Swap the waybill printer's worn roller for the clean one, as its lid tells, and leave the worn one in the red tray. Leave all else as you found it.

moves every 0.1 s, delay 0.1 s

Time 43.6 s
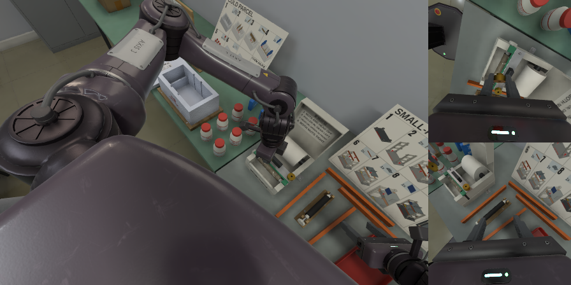C561 R605648269502576565600501497062e611552162 L551653322519598497553492584025e476556350

L495498461488493481500
L494498461487493481500
L494501462487493481500
L494507466488494483500
L495522478492496488500e485517492
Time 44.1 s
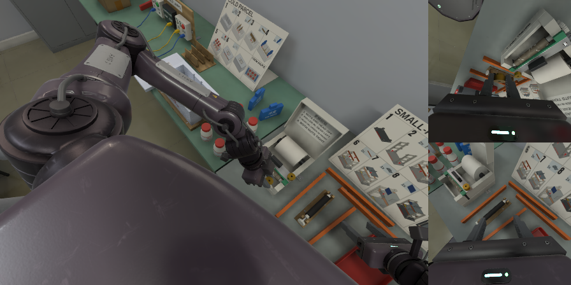C561 R605648269502576565600501497062e611552162 L548653301553582480538497592025e452565349

L497536490496498494500
L499543497
L499544499
L499542500
L498538500
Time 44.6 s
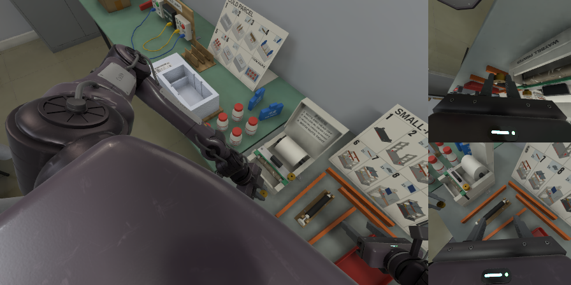C561 R605648270502576565600501497062e611552162 L548674297560577477535500594025e451576344

L498528499e512513495
L498518499
L499512500
L499509500500500500513
L499504500
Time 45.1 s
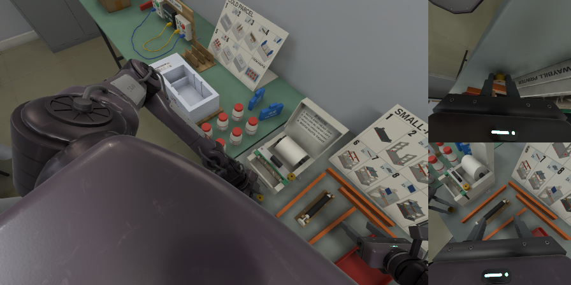C561 R605648270502576565600501497062e611552162 L548686297560577477536500593025e456583342

hold
hold
hold
hold
L499496500
L499491500502503499500
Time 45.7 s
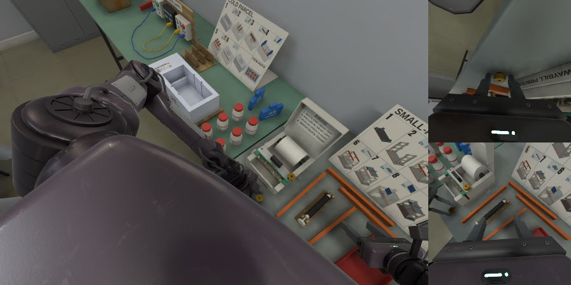C561 R605648270502576565600501497062e611552162 L548687297560577477535500594038e456584341

L499483500514518494500
L499476499527535490500
L499469499533542488500e507473514
L499466500533542488500e507469514
L502466501533542489500e502474510
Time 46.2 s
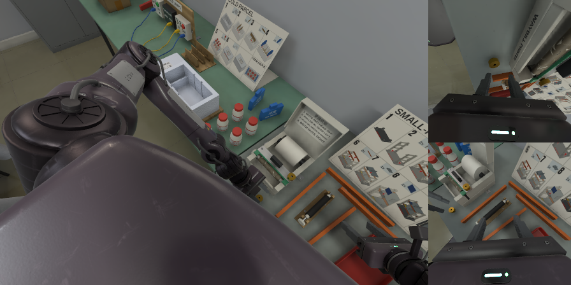C561 R605648270502576565600501497062e611552162 L548674297560577477573459555038e457575346

L505468502534543491500e503479507
L509476505534545495500e520476508
L513485508533545498500e539473507
L516493509532546500500e545475504
L516497509531547501500e542484499
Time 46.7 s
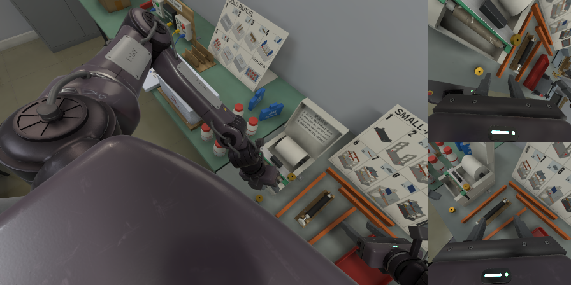C561 R605648270502576565600500497062e612552162 L552662299552583480575444463038e466561351

L515498509528548502500e543485495
L514498508526550503500e548477492
L514498509524551504500e545480489
L515498509522552504500e540486486
Re501501502 L515498509519553505500e536491485
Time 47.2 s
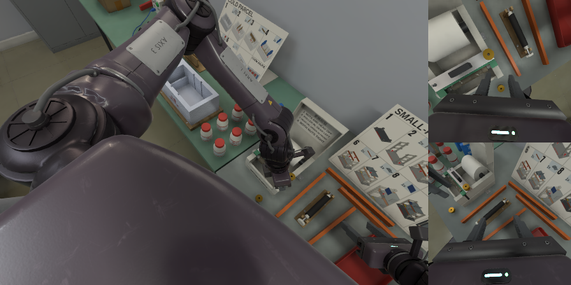C561 R605648269502576565600501497062e611552162 L561661304532594487503486401038e489550348

L514498510517553506500e536491483
L514498509514553507500e536492480
L513498509512554508500e537490475
L512497507510555507500
L511497507507555506500
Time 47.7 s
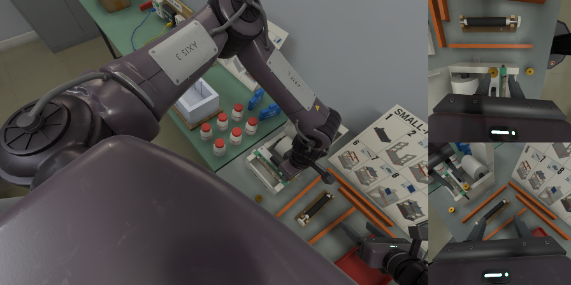C561 R604648269502576565600501497062e611552162 L570660310508600496410506456038e509544337

L507498505505555505500e522492478
L503498503503551503500e514495485
L500499502501531502500
L499499501500511500500
hold
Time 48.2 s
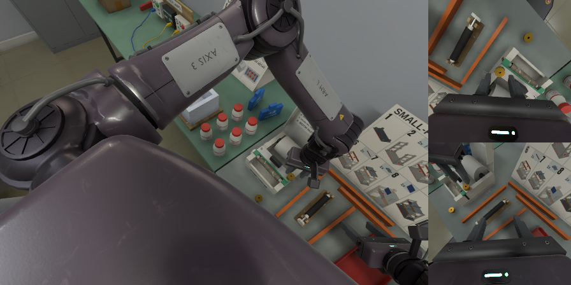C561 R604648270502576565600501497062e611552162 L573659312500600500406500535038e519538327

hold
L499504499500494500500
L499510499500489500500
L498516499500486500500
L498519500500486500500
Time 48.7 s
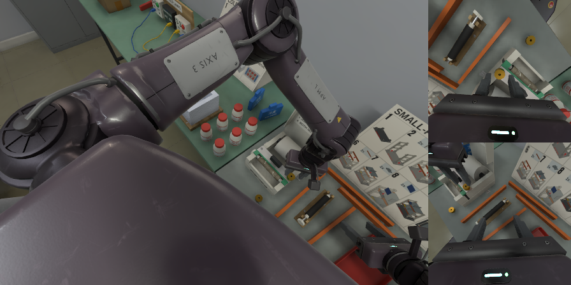C561 R604648270502576565600501497062e611552162 L573663312500600500403500525038e520541327

L497517499500492500500
L498512499500498500462
L499506500
hold
hold
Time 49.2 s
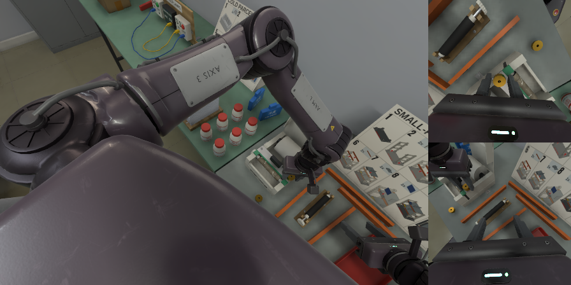C561 R604648270502576565600501497062e611552162 L573670312499600500401499515036e520548326

hold
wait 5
L498499500500495499500
L498499500500475499500
L498499500500453500500
L498499500500444500500
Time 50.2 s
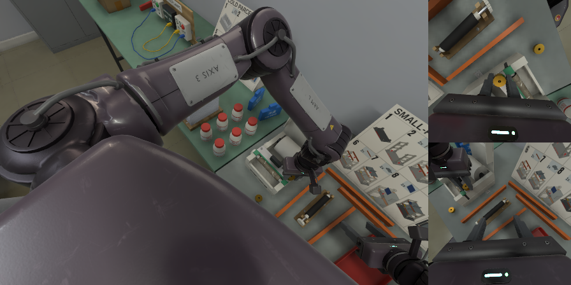C561 R604648270502576565600501497062e611552162 L573670312500600500400500499027e519549327

L498499500500443500500
L498499500500442500500
L497499500500442500500
L497499500500442500500
L497499499500442500500
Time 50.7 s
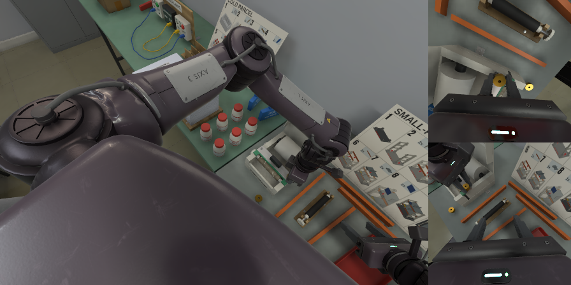C561 R604648269502576565600501497062e611552162 L573670312500600500446500416027e513559331

L497499499500443500500
L497499499500443500500
L497499499500442500500
L497499498500442500500
L497499498500443500500
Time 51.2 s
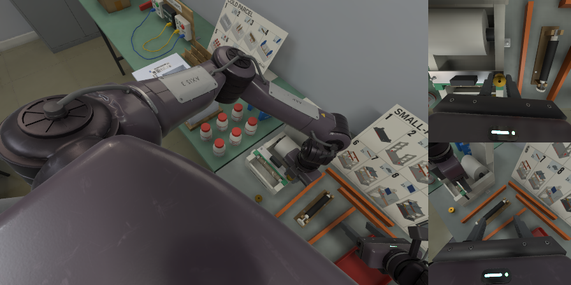C561 R604648269502576565600501497062e610552162 L573670312500600500562500421027e509569332

L497499498500443500500
L498499498499442500500
L498499498499442500500e498511496
L498499498500442500500
L498499498500443500500e500505497
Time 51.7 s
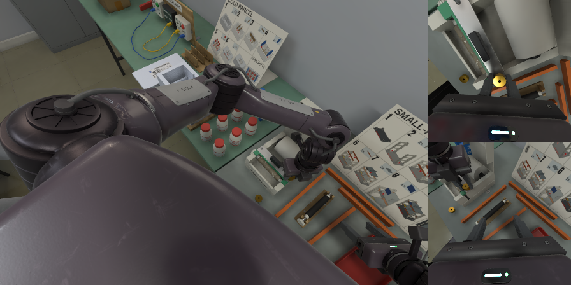C561 R604648269502576565600501497062e611552162 L573669312500600500598500521027e505577331

L499499498500443500500e502500498
L499499498500442500500e502500498
L499499498500442499500e502499499
L499499498500442499500e503498499
L499499499500442500500e502500498
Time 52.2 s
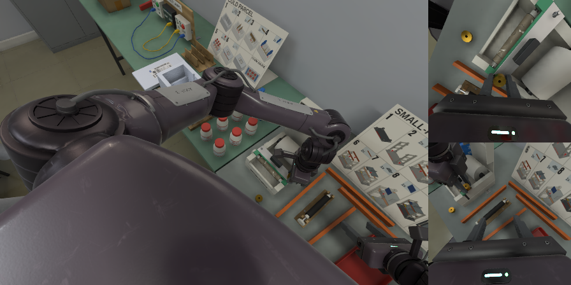C561 R604648269502576565600501497062e611552162 L573669312500600500535500594027e505578330

L499499499500447500511e502499499
L499499499500467500500
hold
hold
L499499500500500500500
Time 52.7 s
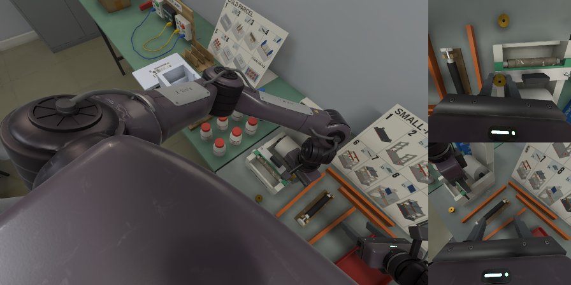C561 R604648269502576565600501497062e611552162 L573669312500600500453500588027e505578330

hold
hold
hold
L498499500
hold
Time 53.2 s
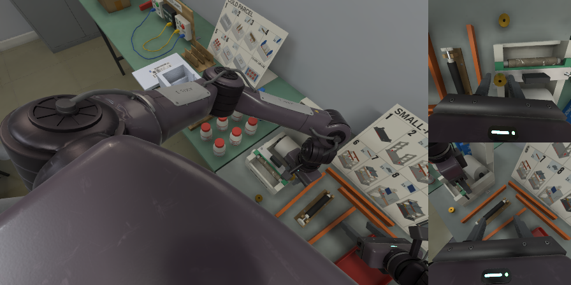C561 R604648270502576565600501497062e611552162 L573669312500600500453500588038e505578330

hold
L498499500500525500500
L499499500500550500500e507486502
L500499500500557499500
L499499500500557499500
L498499500500558500500e508484501
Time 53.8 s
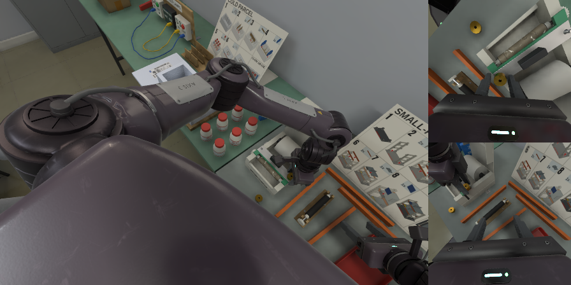C561 R604648270502576565600501497062e611552162 L573669312500600500522500598038e507574332

L498499500500558500500
L498499500500558500500
L498499499500557500500
L499499499500557500500e510482497
L499499500500558499500
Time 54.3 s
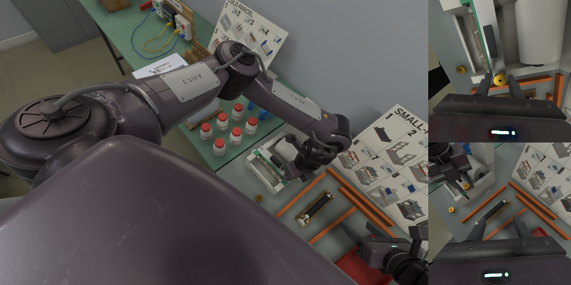C561 R604648270502576565600501497062e611552162 L573669312500600500597500524038e511566332

L499499500500558499500
L498499500500557500500
L498499500500557500500e511481493
L499499500500558500500
L499499500500558500500
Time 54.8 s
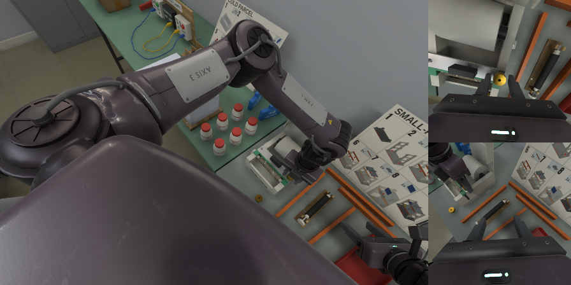C561 R604648270502576565600501497062e611552162 L573669312500600500564500423038e516555330

L498499500500558500500e507491494
L498499500500557499500e503497498
L498499500500557499500e501501500
L498499501500558500500e499503500
L499500500500558500500e500503499
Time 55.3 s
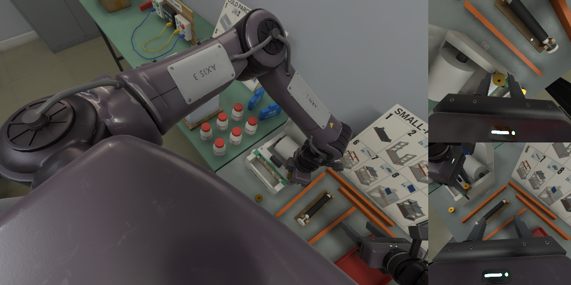C561 R604648270502576565600501497062e611552162 L573669312500600500459500409038e518550328

L499500499500558500500e503501497
L499499499500558500500e503500497
L499499500500557500500e505498496
L498500500500553500462
L498499500500533500500
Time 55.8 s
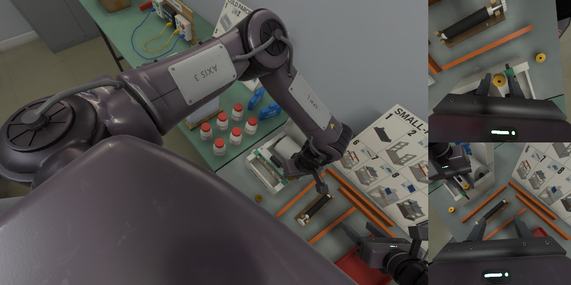C561 R604648270502576565600501497062e611552162 L573669312500600500401500485038e519550328

L498498500500511500500
hold
L498499500500500500500
hold
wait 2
L498499500500496500500
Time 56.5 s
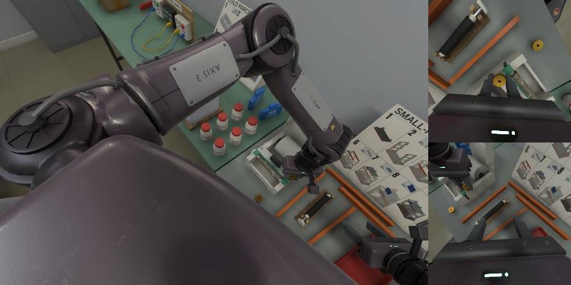C561 R604648270502576565600501497062e611552162 L573669312500600500401500515027e520547326

L498499500500475500500
L498499500500453500500
L498499500500444500500
L498499500500442500500
L498499500500442500500
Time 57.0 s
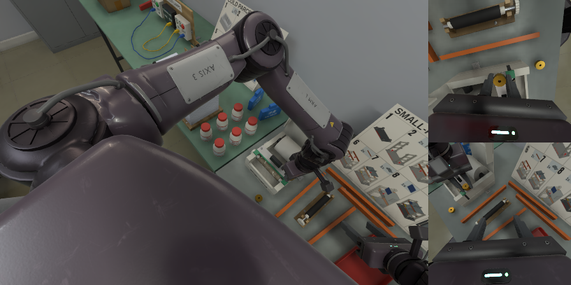C561 R604648270502576565600501497062e610552162 L573669312500600500410500457027e517552329

L498499500500442500500
L497499499500442499500
L497499499500443499500
L497499499500443500500
L497499499500442500500
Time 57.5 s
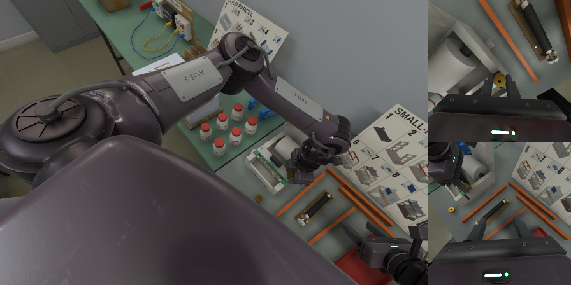C561 R604648269502576565600501497062e610552162 L573669312500600500499500400027e511563332

L497499499499442500500
L497499498499443500500
L497499498500443500500
L498499498500442500500
L498499498499442500500
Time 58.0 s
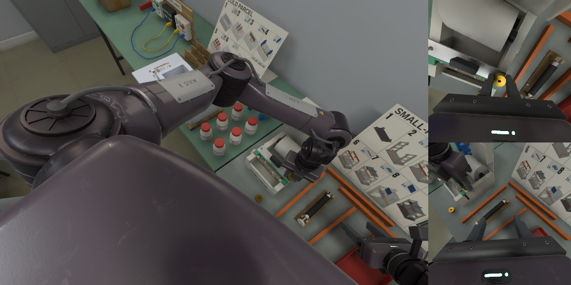C561 R604648269502576565600501497062e610552162 L573669312500600500584500446027e507572332

L498499498499443500500
L498499498500443500500e499509495
L498499498500442500500e501502497
L498499498500442500500e504498498
L499499498500443499500e503499499
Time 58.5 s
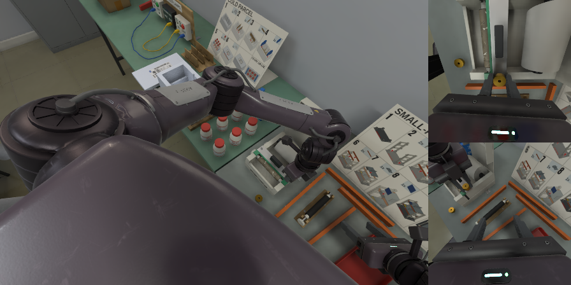C561 R604648269502576565600501497062e611552162 L573669312500600500579500561027e505578330

L499499498500443499500e502500499
L499499498500442499500e502500499
L499499499500442500500e502500498
L499499499500446500511e502497499
L499499499500467500500
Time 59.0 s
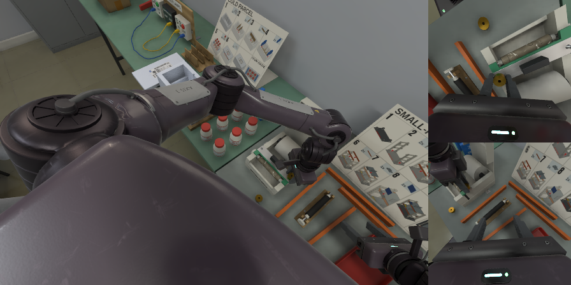C561 R604648269502576565600501497062e611552162 L573669312500600500491500600027e505578331

L499499499500489500500
hold
hold
hold
L499499500500525499500
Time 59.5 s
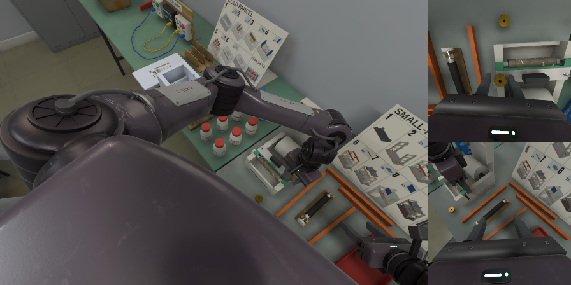C561 R604648270502576565600501497062e611552162 L573669312500600500452500588038e506578331

L499499500500550499500
L498499500500557500500
L498499500500558500500e508483502
L498499500500558500500
L499499500500558500500
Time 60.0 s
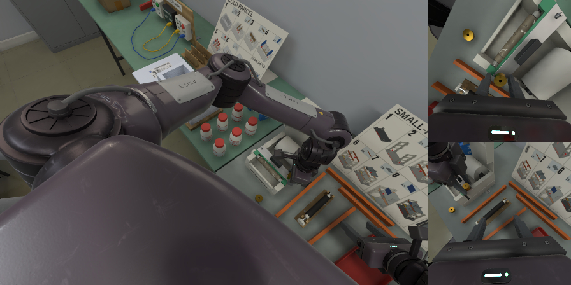C561 R604648270502576565600501497062e611552162 L573669312500600500543500590038e508572332

L499499500500557500500
L498499501500557500500e508483499
L498499500500558500500
L499499500500558499500
L499499500500558499500
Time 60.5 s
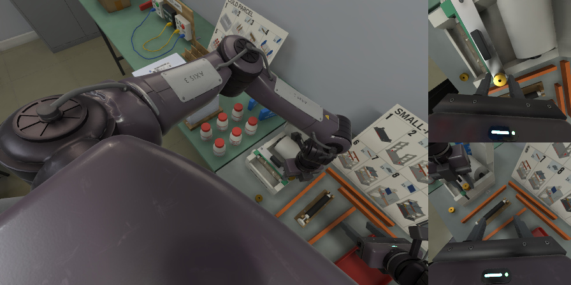C561 R604648270502576565600501497062e611552162 L573669312500600500600500501038e512563332

L499499500500557500500e510480494
L498499500500557500500
L498499500500558500500
L499499500500558500500
L499499500500558500500e507490493
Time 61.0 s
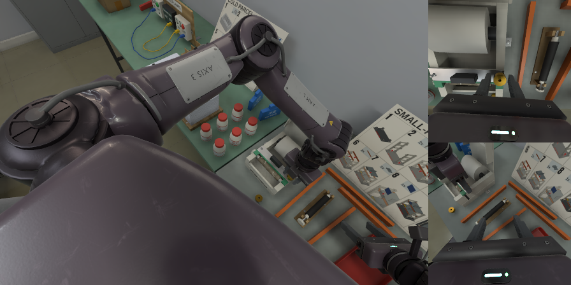C561 R604648270502576565600501497062e611552162 L573669312500600500555500416038e517553330

L498499500500557500500e503498497
L498499500500557500500e501502499
L499499500500558499500e500502500
L499499500499558500500e501502499
L498500500500558500500e501502499
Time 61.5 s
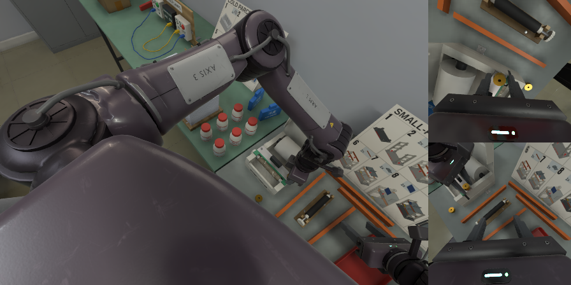C561 R604648270502576565600501497062e611552162 L573669312500600500440500420038e518550328

L499499500500558500500e501500498
L499499500500557500500
L499499500500553500462e508491492
L499499500500533500500
L498499499500511500500
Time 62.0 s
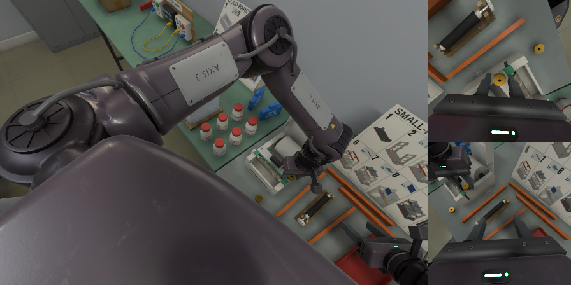C561 R604648270502576565600501497062e611552162 L573669312500600500401500511038e520548327

hold
hold
hold
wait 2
L498499500500496500500
L498499500500476500500
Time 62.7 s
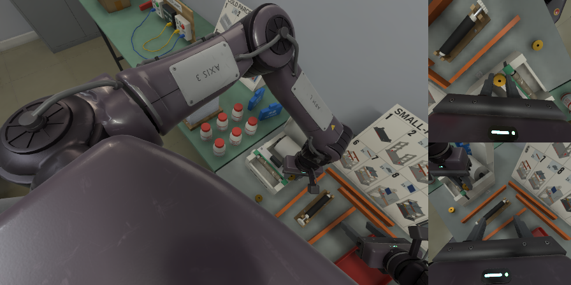C561 R604648270502576565600501497062e611552162 L573669312500600500401500515025e520547326

L498499500500453500500
L498499500500444500500
L498499500500443500500
L498499500500442499500
L498499500500442499500
